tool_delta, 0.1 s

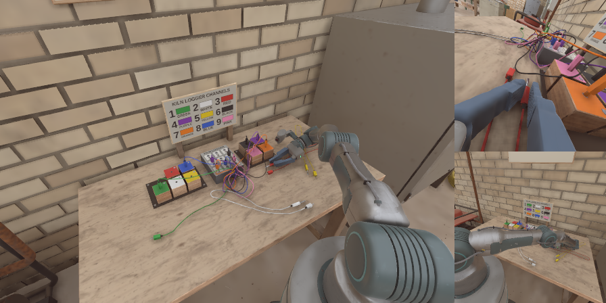R 206 739 796, -85 37 -36, -43 -11 90, 10. Base. Camera 760, -2 64 77, 100 3 0

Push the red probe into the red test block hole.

R521503487500500500490
